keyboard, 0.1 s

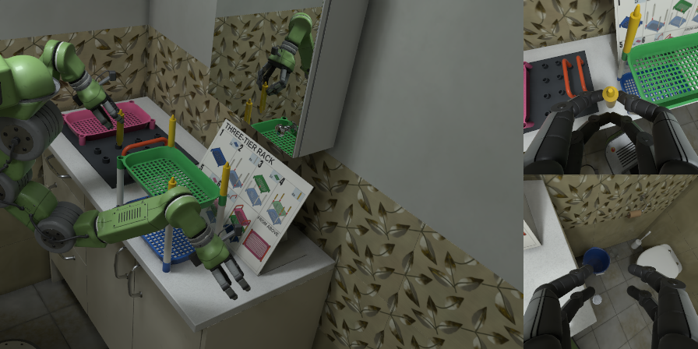R 81 1002 1049, 61 79 -7, 23 -26 -94, 49, tips 19 -32 146, 18 33 147, -18 32 147, -18 -33 147. L -313 862 1526, 54 82 22, 37 0 -93, 12, tips 18 13 145, 18 -15 145, -18 -4 144, -18 4 145. Base. Camera 1142, 8 54 84, 99 -14 0

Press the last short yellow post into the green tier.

L> d4 r10 s18 e2 x12
